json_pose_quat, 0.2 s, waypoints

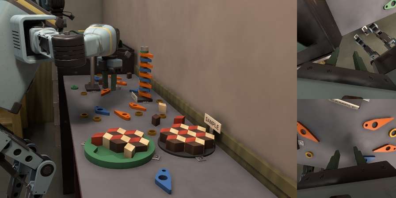R 285 -419 75, 0 0 -100, 6 -100 0, 43. L 326 140 200, 0 1 -100, -87 -49 -1, 43. Base. Camera -400 -1413 401, 65 70 -30, 75 -66 5
{"right": {"position": [0.285, -0.419, 0.075], "rotation": [0.001, 1.000, 0.030, 0.001], "gripper": 0.043}, "left": {"position": [0.326, 0.140, 0.200], "rotation": [0.003, -0.864, 0.503, 0.001], "gripper": 0.043}, "base": [0.000, 0.000, 0.000]}

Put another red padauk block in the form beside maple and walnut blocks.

{"right": {"position": [0.318, -0.376, 0.075], "rotation": [0.001, 0.998, 0.060, 0.006]}, "left": {"rotation": [0.003, -0.864, 0.503, 0.000]}}
